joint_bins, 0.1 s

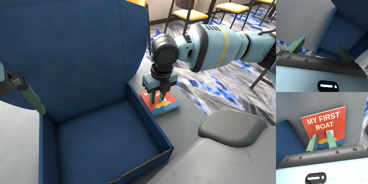R joints 122 68 -93 121 87 -87 68, 443 -321 26, 0 -1 -100, -25 -97 0, 32. L joints 142 24 -87 101 -71 98 -102, 469 70 202, 0 0 -100, 0 -100 0, 110. Torso joints 303. Base. Head -37 46. Camera 210 -49 424, 56 -42 -72, -61 -80 0

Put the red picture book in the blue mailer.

128 129 128 128 128 128 127 74 128 128 128 128 128 128 128 255 128 128 128 128 128 128
